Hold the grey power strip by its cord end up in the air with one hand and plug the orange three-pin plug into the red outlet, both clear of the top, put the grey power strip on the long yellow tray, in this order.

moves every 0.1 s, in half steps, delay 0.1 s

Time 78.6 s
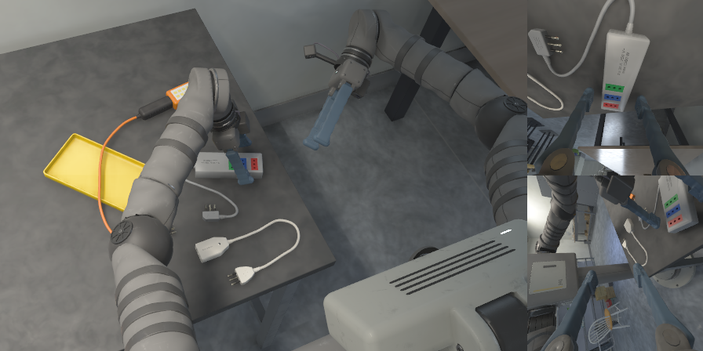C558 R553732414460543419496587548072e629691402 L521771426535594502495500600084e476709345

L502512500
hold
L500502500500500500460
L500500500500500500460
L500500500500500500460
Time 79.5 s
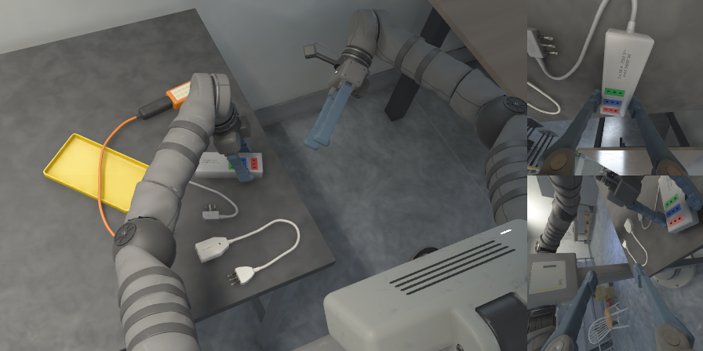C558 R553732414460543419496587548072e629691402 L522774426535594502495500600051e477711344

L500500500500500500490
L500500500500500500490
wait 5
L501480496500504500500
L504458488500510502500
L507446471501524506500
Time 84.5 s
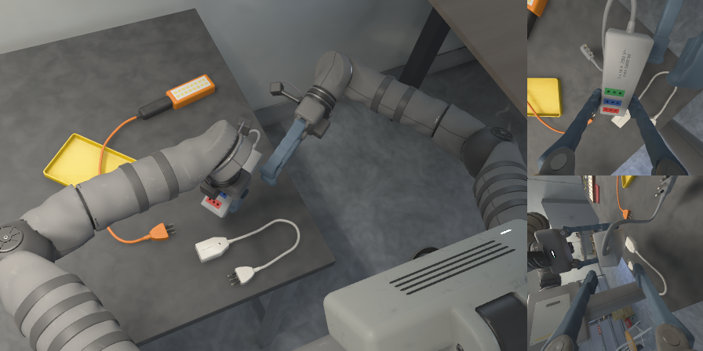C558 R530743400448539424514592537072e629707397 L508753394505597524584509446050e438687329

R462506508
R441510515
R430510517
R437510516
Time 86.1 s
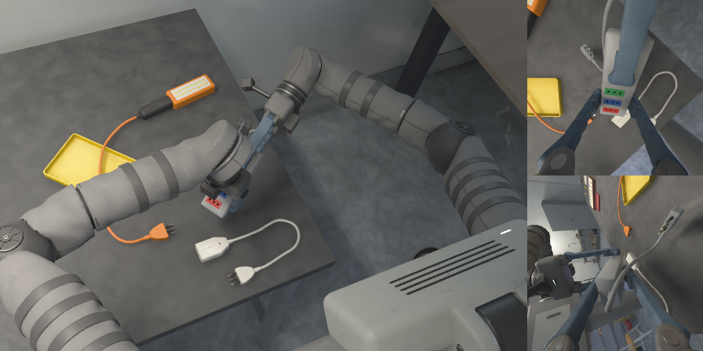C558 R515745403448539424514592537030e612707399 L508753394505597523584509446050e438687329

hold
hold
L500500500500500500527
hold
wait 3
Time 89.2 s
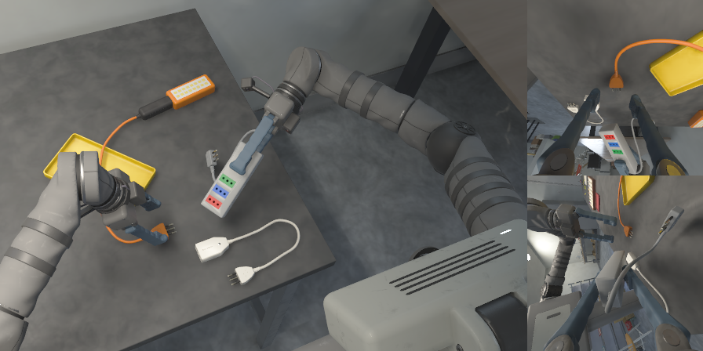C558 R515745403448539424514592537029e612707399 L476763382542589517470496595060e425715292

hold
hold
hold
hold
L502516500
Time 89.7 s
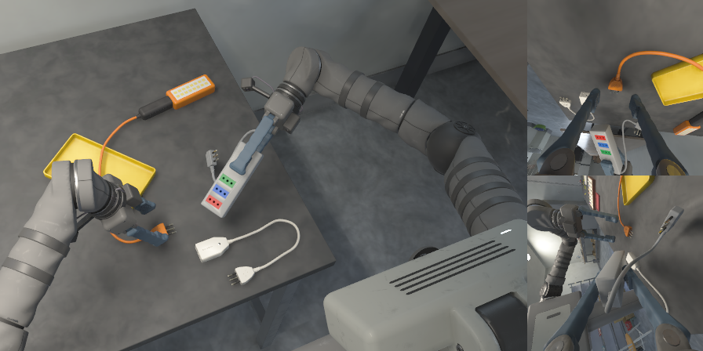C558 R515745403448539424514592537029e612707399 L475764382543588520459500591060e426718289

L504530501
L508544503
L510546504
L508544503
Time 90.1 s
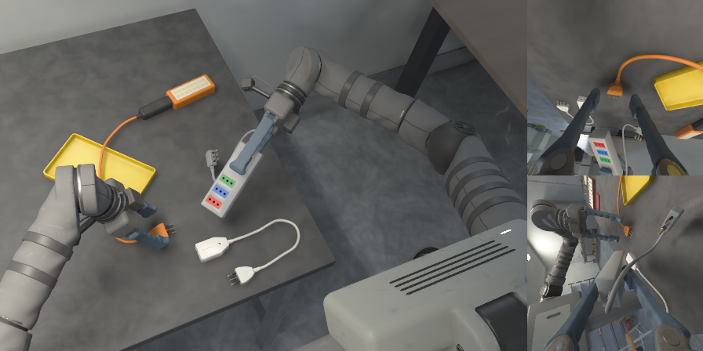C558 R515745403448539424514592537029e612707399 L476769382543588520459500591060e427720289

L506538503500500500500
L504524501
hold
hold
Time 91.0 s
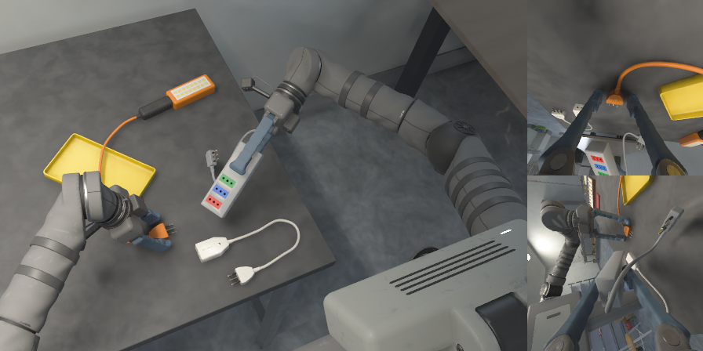C558 R515745403448539424514592537029e612707399 L477775382543588519459500591050e429723289

L500502500500500500490
L500502500500500500466
hold
hold
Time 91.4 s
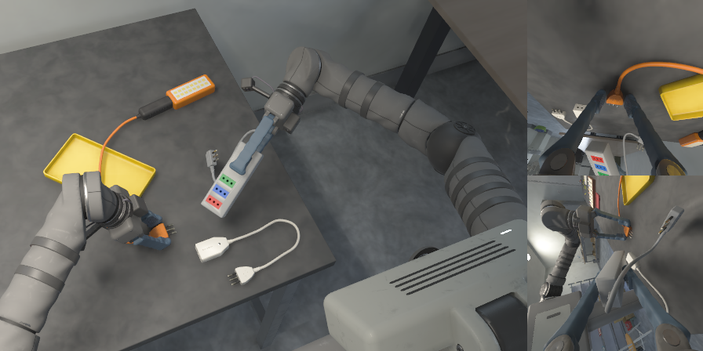C558 R515745403448539424514592537029e612707399 L477775382543588519459500591040e429723289

hold
hold
hold
hold
R498498500498506498500 L499484506497502506500
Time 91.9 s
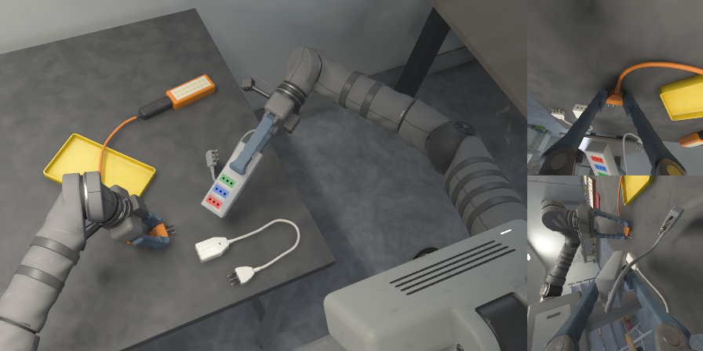C558 R515745403448539424514592537029e612707399 L477775382543588519459500591033e429723289

R496496499494514497500 L498466512492506513500
R494494499489524494500 L498438522486510522500
R492490499485534491500 L497420528481512529500
R490488498483540491500 L497408530478514533500
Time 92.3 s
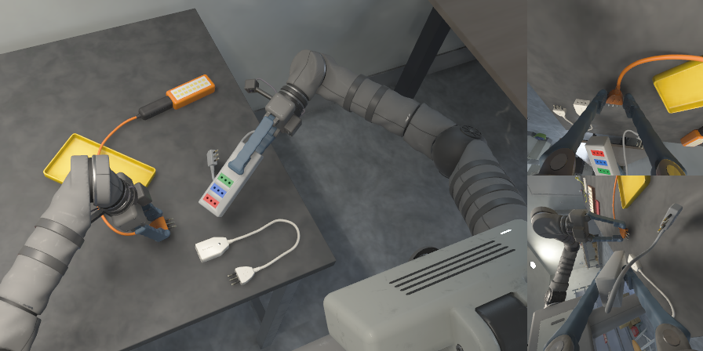C558 R514744403442537428520593532029e615708398 L477769385536592513462501593033e428719295

R490486498483542491500 L497408530476514537500
R490486498481544491500 L499412530476516537500
R490486498481544491500 L501418531475516539500
R490488498481544491500 L503426529476516537500
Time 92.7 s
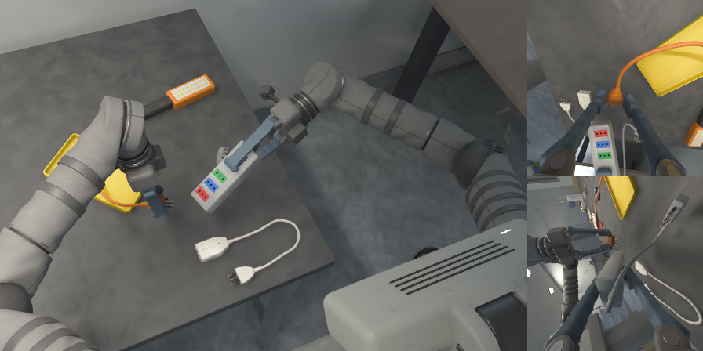C558 R512742403428535440532593516029e626713395 L477753390517599498470507595033e430702314

R490488498481544491500 L506434527477516539500
R490488498481542491500 L508442526478516537500
R492488499481542491500 L512448524477516539500
R492488501483540493500 L515456523476516537500e591404578
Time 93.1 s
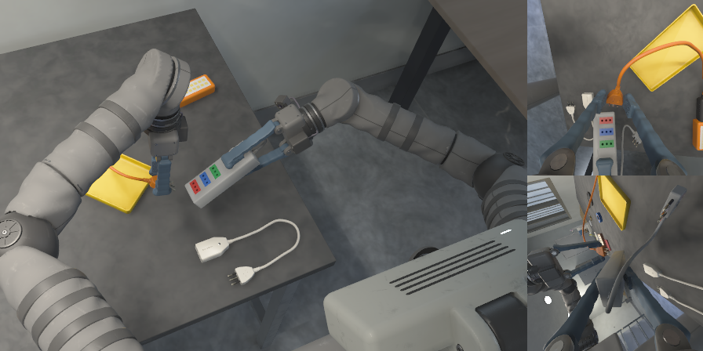C558 R510741402416534457539592497029e637717390 L478742395494598484477515596033e440684331

R494490499485534493500 L516462523475516539500e601406573
R496492499489526494500 L515464523478516537500e613412565
R496494499492518497500 L516466523480514537500
L521478520482512534500
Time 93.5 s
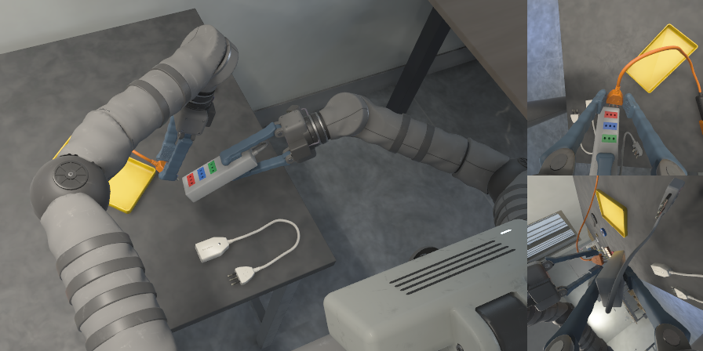C558 R509739402411535471541589481029e644717388 L481736398471591471481524595033e457668344

R498498500498506500500 L528494513483512528500
L530512505489508518500
L526520500
L516518499499502504500
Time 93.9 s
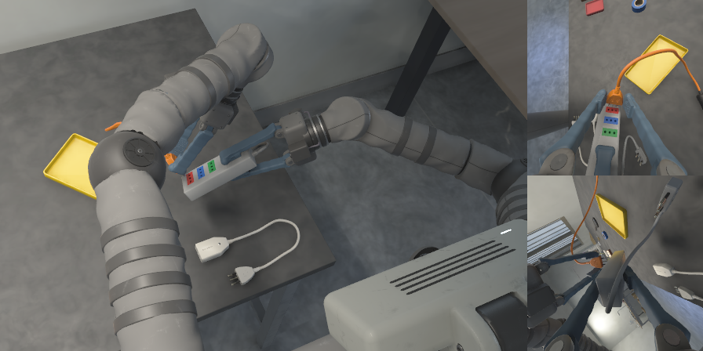C558 R509739402410535474540589479029e645717387 L485735401455583466483530594033e474663351

hold
hold
hold
hold
hold
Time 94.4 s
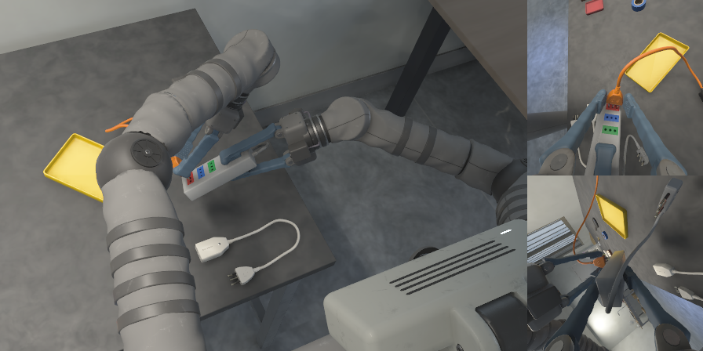C558 R509739402410535474540589479029e645716387 L487737400454582466483530594033e476664352

L502506498498500500500
L507512497
L509514497498500502500
L509512497
hold
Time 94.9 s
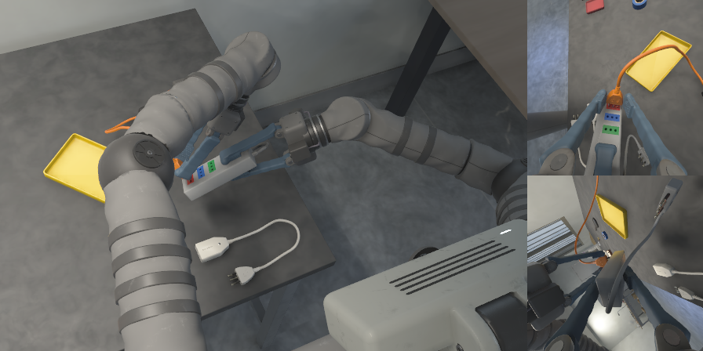C558 R509739402410535474540589479029e645716387 L488738400454582465483531594033e477665352

hold
hold
L504508499501500496500
L507516497501498492500
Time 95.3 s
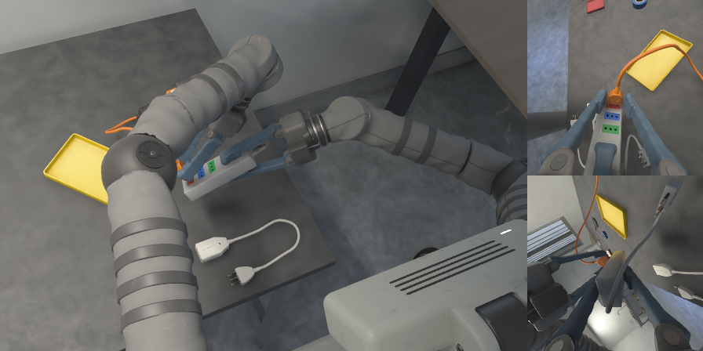C558 R509739402410535473541589479029e645716387 L488739400454582465483530594033e478666352

R500498500 L511522494502496490500
L511524494500496490500
L513526492500498488500
L513528492500498488500
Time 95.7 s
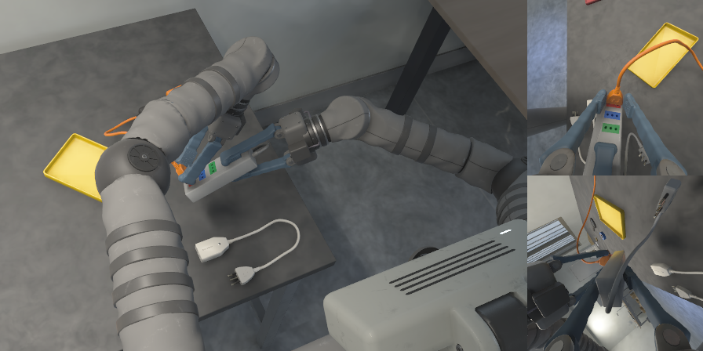C558 R509740402411537473543588479029e645716388 L489742399459584465483531594033e476668352

L513530492502496488500
L516532490502496488500
L518534491502496488500
L518534491500496490500
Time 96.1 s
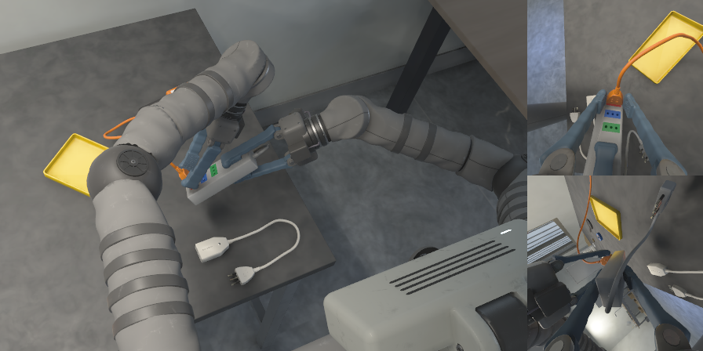C558 R510741402413540472546586479030e645715389 L491745399464587466483530594033e473671351

L516530490499498492500
L510520491499500496500
L503504496497502506500
L496490499496504513500
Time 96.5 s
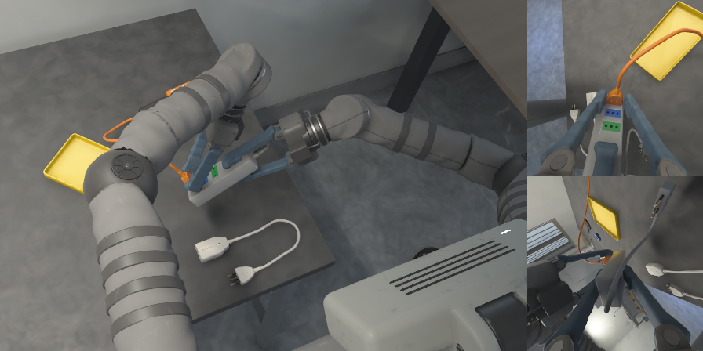C558 R510742402413541472547586480030e645714389 L492747398467588466483530594033e471673351

L491478503494506521500
L489472504496506522500
L489474504497506518500
L489482502
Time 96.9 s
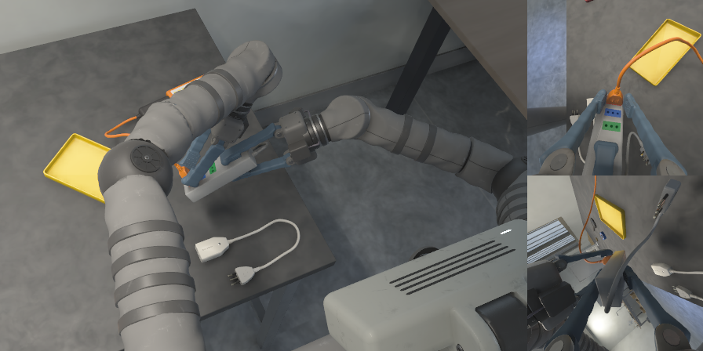C558 R509739402411536473542588479030e645716388 L490743399457583465483530594033e476669352

hold
hold
hold
L498498502
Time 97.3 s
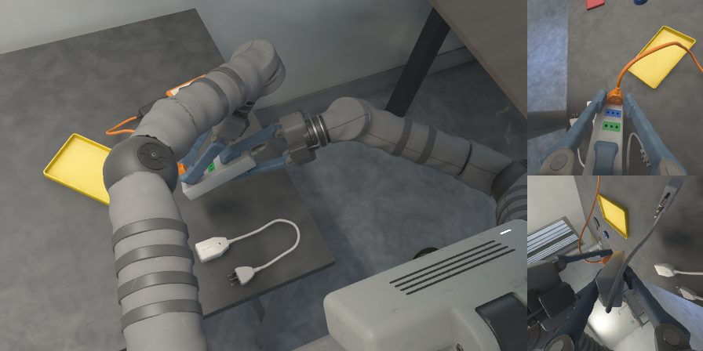C558 R509738402410534474539589478029e645717387 L490741399454582465483531594033e478667353

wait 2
L500502500
L502504500500500500540
L502506500500500500540
L502502500500500500540
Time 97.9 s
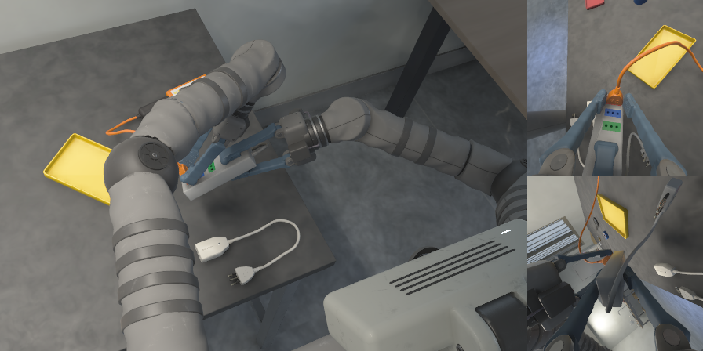C558 R509739402410534474540589479029e645717387 L490742399454582465483531594034e478667353

L502502498500500500540
hold
L500500500
hold
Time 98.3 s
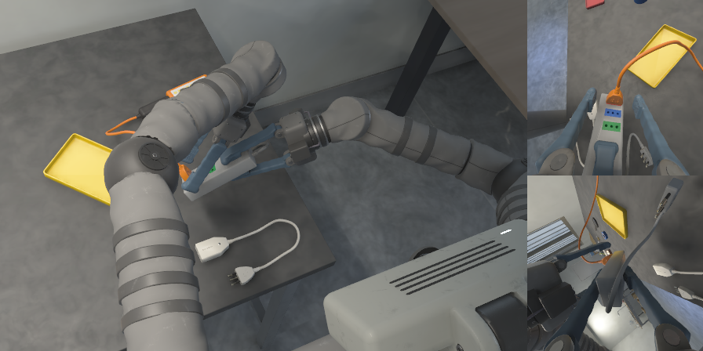C558 R509739402410535474541589479029e645716387 L490742399454582465483530594073e478668353

hold
hold
L505502497501498494500
L509504495502496486500
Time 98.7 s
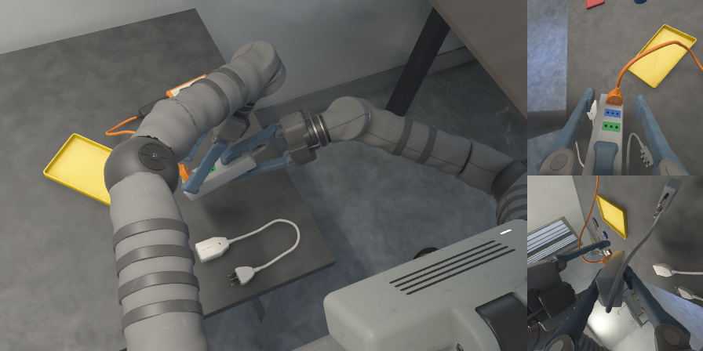C558 R509739402410535474541589479029e645716387 L490742399455582465483531594080e478668353

L513508492504492474500
L519508493506488464500
L521510495509486459500
L523512498509486457500
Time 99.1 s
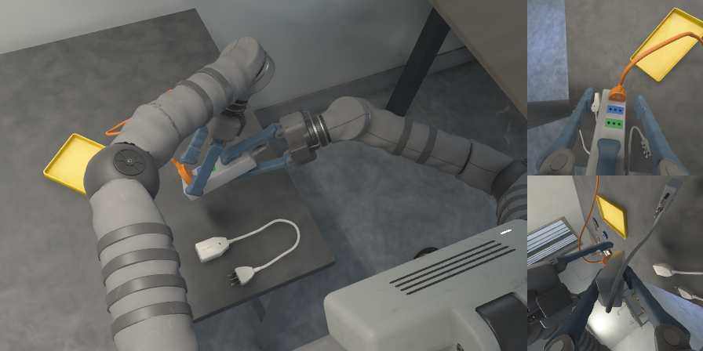C558 R509739402410535474541589479029e645716387 L493743398469589466483531594080e472670351

L520510499508488461500
L518510499506488464500e448546473
L514508500505490472500
L508506499503494480500
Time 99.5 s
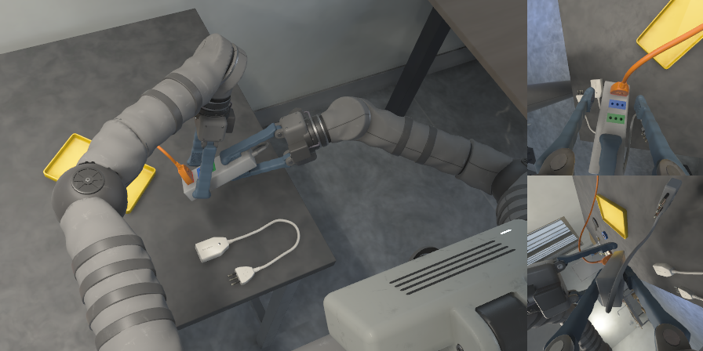C558 R509739402410535474540589479029e645716387 L496745398493595468483530594080e461676346

L504502501502496488500
hold
L502500500
L502500500500500500460
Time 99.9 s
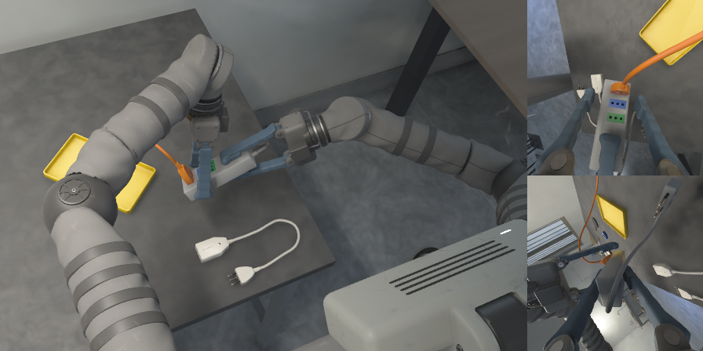C558 R509739402410535474541589479029e645716387 L497746398500595469483530594080e458680344

L500500500500500500460
L500500500500500500460
hold
hold
L500500500500500500460
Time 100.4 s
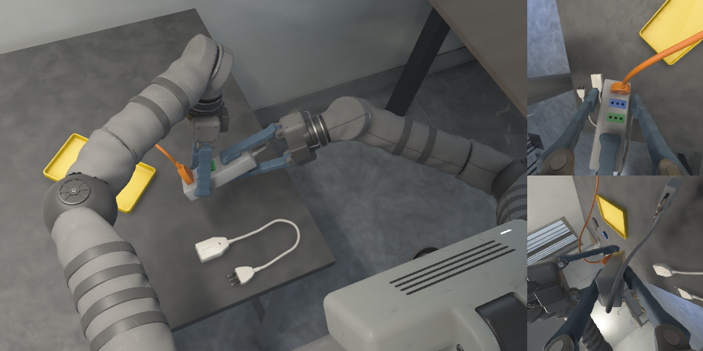C558 R509739402410535474541589479029e645716387 L497746398500595469483530594052e458680344

L500500500500500500490
L500500500500500500490
L500500500500500500490
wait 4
R500500500500500500540
hold
hold
hold
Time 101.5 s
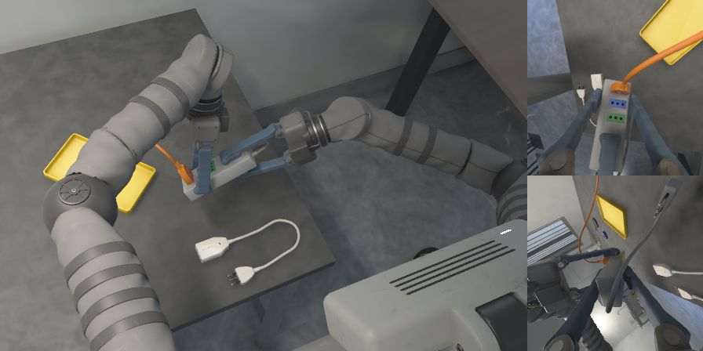C558 R509739402410535474541589479032e645716387 L497746398500595469483530594050e458680344

hold
hold
R509496497
R520486489
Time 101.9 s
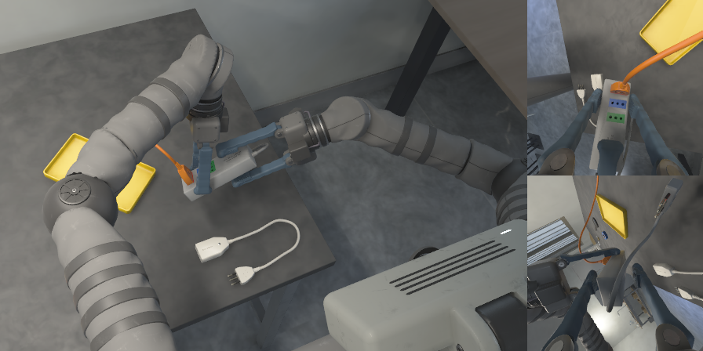C558 R509739402410535474541589479069e645716387 L497746398500595469483530594050e458680344

R542468480
R561448472
R576432468 L491500503502504502500
R584422469 L476500508505508507500
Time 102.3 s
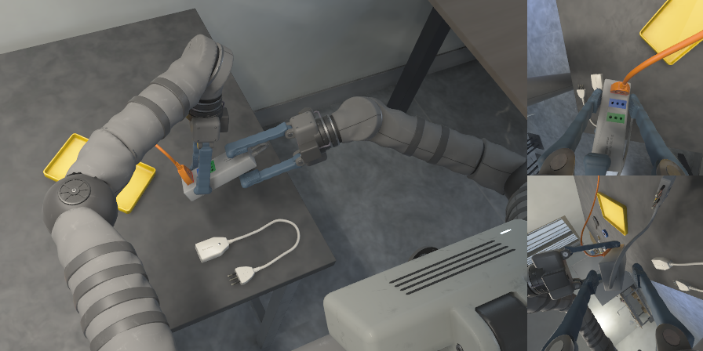C558 R515734400410535474540589479069e652713386 L497746398500595469483530594050e458680344

R581420477 L451502516508516511500
R572424483 L427502525514522516500
R556436491 L408502529515528521500
R539450496 L397502534518530523500
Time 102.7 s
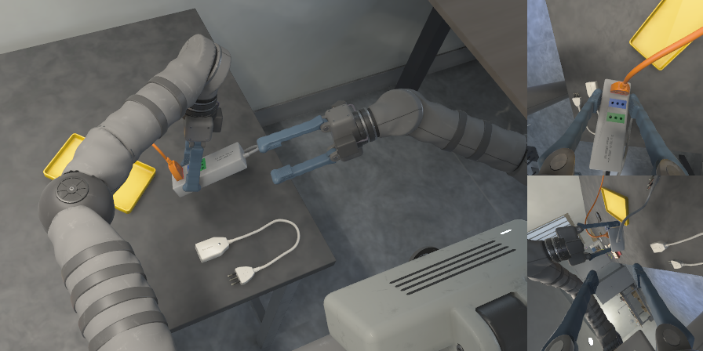C558 R529721395410535474541589479069e665704382 L490746400493596474489526596050e456678344

R525468498 L393502537518532525500
L393502537518532525500
R504494499 L393502537518534525500
L393500537518534527500
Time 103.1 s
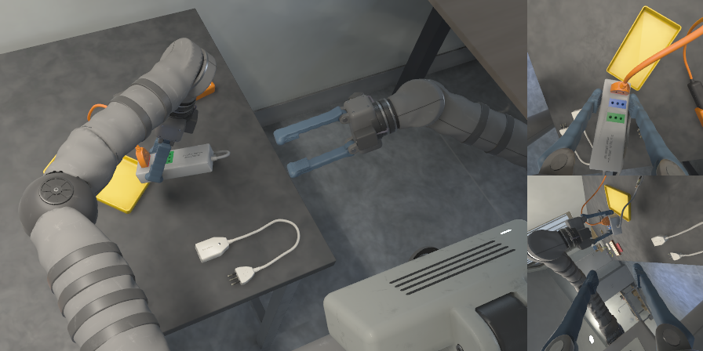C558 R534714395410535474541589479069e670700380 L472747406475596487504515599050e451674341

L392504539518534525500
L390506539518532525500
L390516539518532525500e460502469
R500500500 L390532539518530525500e466504472
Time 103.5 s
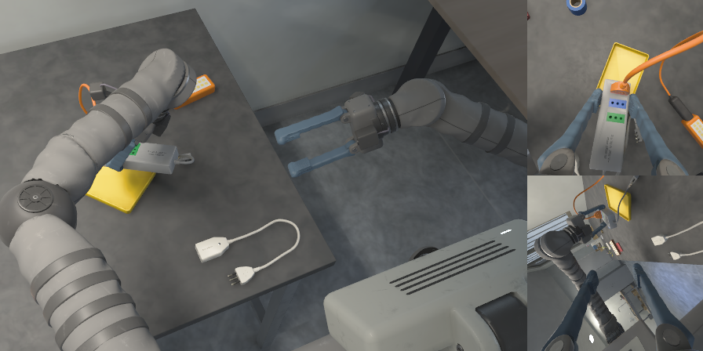C558 R534714395410535474541589479069e670700380 L453748413460591503522507597050e445673336

L401548536515526521500e475512478
L418560531512520514500e482528485
L439560524509514510500
L461550516
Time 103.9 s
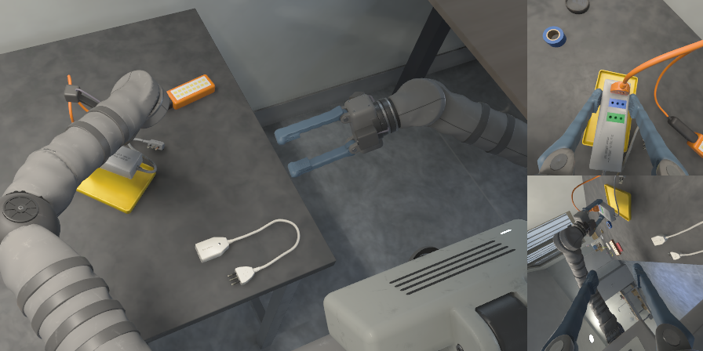C558 R534714395410535474541589479069e670700380 L436755419450585518536502593050e441676333

L476534510504506503500
hold
hold
hold
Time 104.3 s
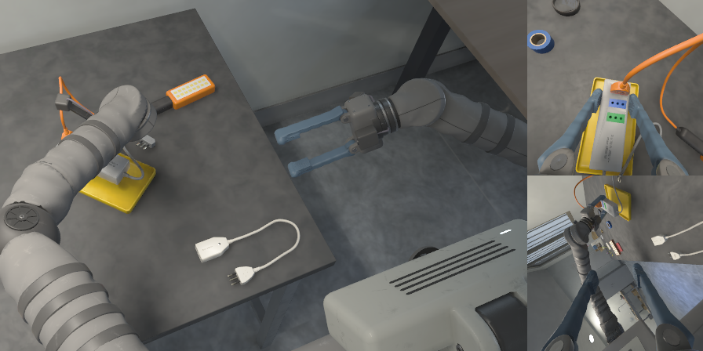C558 R534714395410535474541589479069e670700380 L430762422449583522540501591050e440680332

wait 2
L500502500
L498514500
L498526502
L496538501
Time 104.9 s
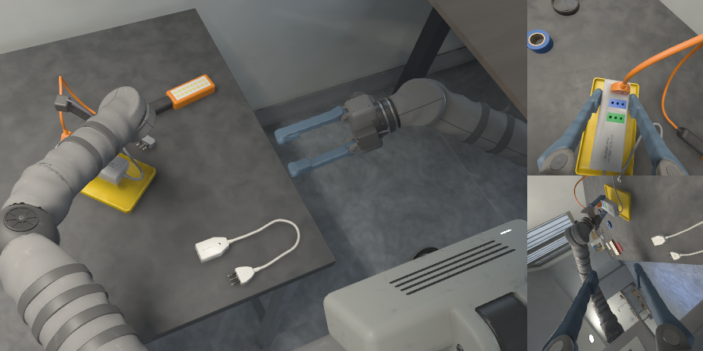C558 R534714395410535474541589479069e670700380 L430762422449583522541500591050e440681332

L495544503
L496542501
L495534503e511514508
L498520502
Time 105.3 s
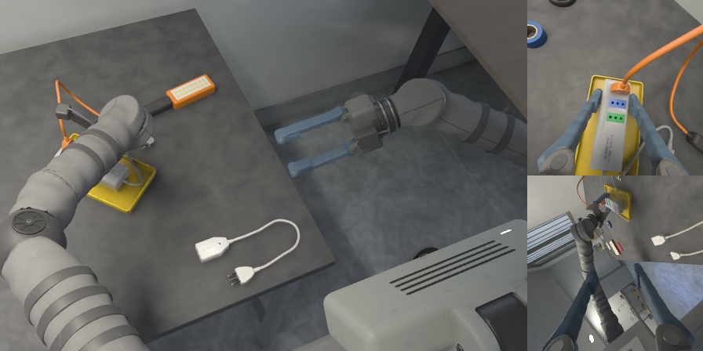C558 R534714395410535474541589479069e670700380 L429770422449583522540501591050e442686332

hold
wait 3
L500502500500500500517
hold
hold
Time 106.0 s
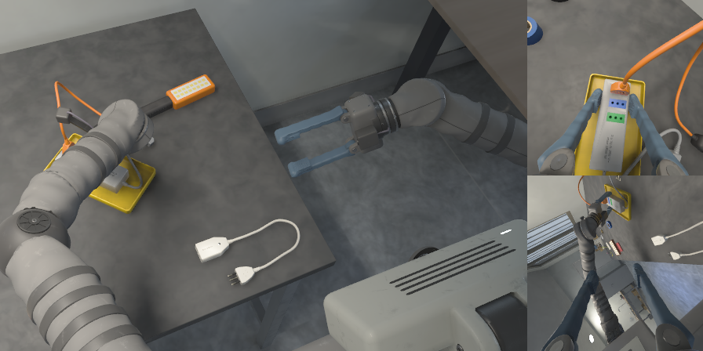C558 R534714395410535474541589479069e670700380 L429772422449583522541500591050e443686333

hold
hold
hold
L500496500
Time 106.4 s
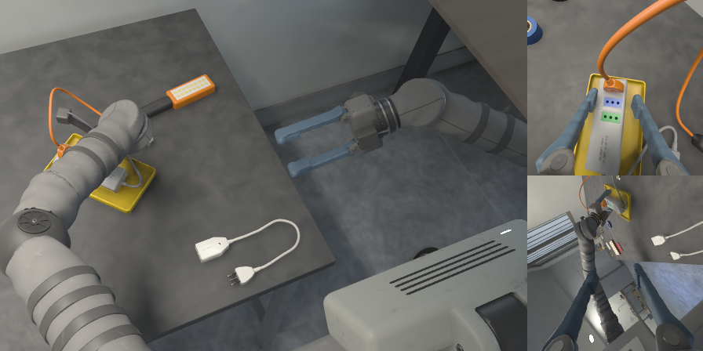C558 R534714395410535474541589479069e670700380 L429772422449583522541500591068e443686333

L502484498
L505466497
L514440490
L521420483
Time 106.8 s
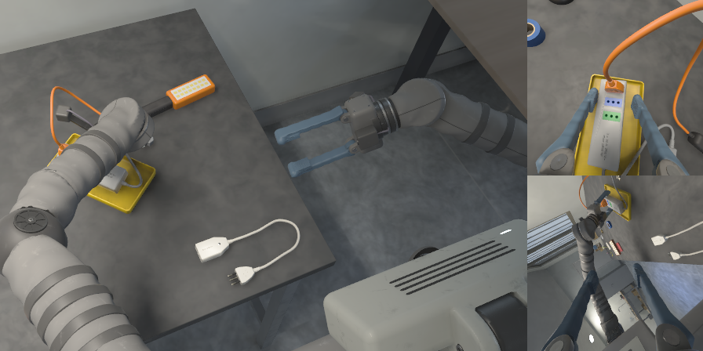C558 R534714395410535474541589479069e670700380 L430769422449583522541500591068e442685333

L531412471
L537412461
L539424458
L535436461
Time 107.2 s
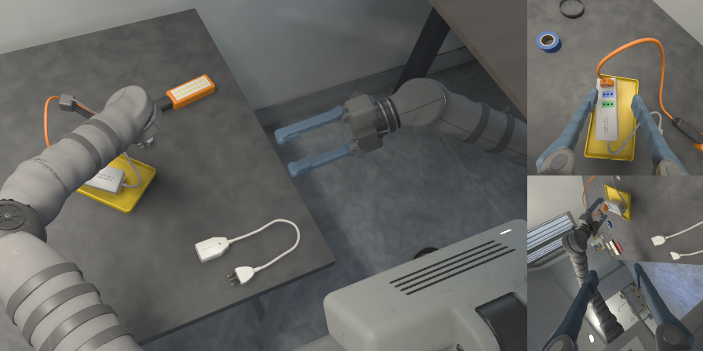C558 R534714395410535474541589479069e670700380 L436752416449583523541500591068e437672329

L527452470498498500500
L518466479
L512480488
hold
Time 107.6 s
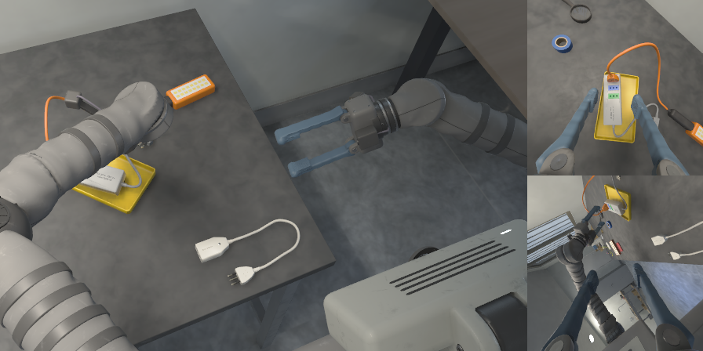C558 R534714395410535474541589479069e670700380 L439746412449583523540500591068e435667327

L502498498
hold
hold
hold
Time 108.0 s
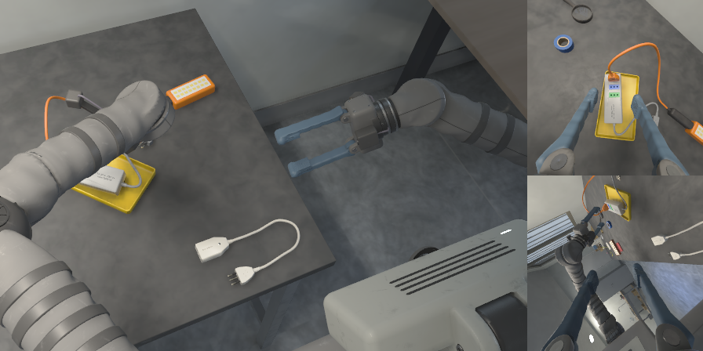C558 R534714395410535474541589479069e670700380 L440745412449583522540500592068e435666327

hold
hold
hold
hold
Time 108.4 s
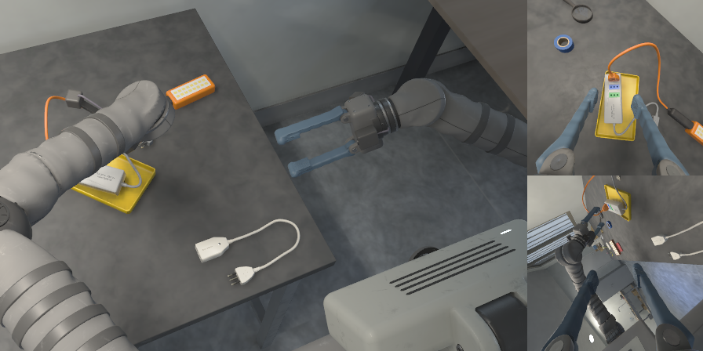C558 R534714395410535474541589479069e670700380 L440745412449583522540500592068e435666327

done
